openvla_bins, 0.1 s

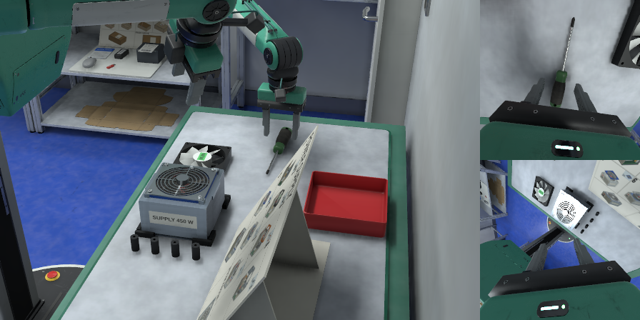R -93 -130 1044, -22 54 82, 41 81 -42, 55. L 102 -69 1530, 1 86 52, -96 -15 25, 61. Base. Camera 795, 0 -86 -52

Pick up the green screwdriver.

128 128 128 128 128 128 127 128 135 132 128 127 128 142 128 128 128
